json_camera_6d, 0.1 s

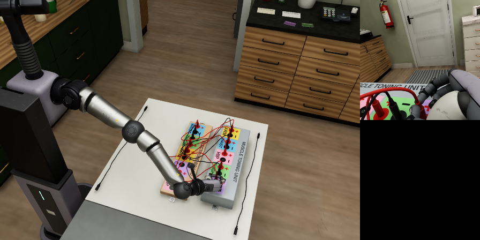R 158 236 1312, 32 -24 92, 93 25 -26, 0, tips 15 29 90, 16 43 89, 6 38 54, -8 36 48. Base. Camera 1185, 1 -72 -69
{"arm": {"position": [0.158, 0.236, 1.312], "rotation": [0.165, -0.939, -0.301, 0.932, 0.248, -0.264], "gripper": 0.000, "thumb": [0.015, 0.029, 0.090], "index": [0.016, 0.043, 0.089], "middle": [0.006, 0.038, 0.054], "ring": [-0.008, 0.036, 0.048]}, "base": [0.000, 0.000, 0.000]}

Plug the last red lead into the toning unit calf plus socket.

{"arm": {"position": [0.157, 0.249, 1.321], "rotation": [0.183, -0.937, -0.299, 0.930, 0.263, -0.255], "gripper": 0.000, "thumb": [0.016, 0.037, 0.087], "index": [0.017, 0.037, 0.088], "middle": [0.006, 0.038, 0.053], "ring": [-0.008, 0.036, 0.047]}, "base": [0.000, 0.000, 0.000]}
